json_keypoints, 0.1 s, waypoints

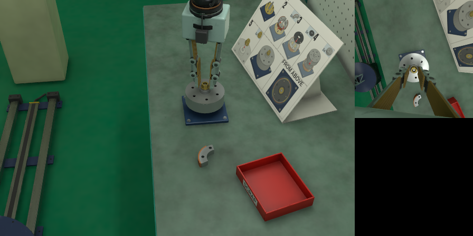R 880 165 126, 0 0 -100, 94 -34 0, 31. Camera 724 -929 999, 4 73 -68, 100 -9 -3
{"arm": {"points": [879.9, 165.6, 246.2, 856.2, 174.0, 126.1, 904.4, 156.8, 126.3]}}

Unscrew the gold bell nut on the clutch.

{"arm": {"points": [880.1, 165.3, 246.9, 858.2, 177.9, 126.8, 902.6, 152.3, 127.0]}}
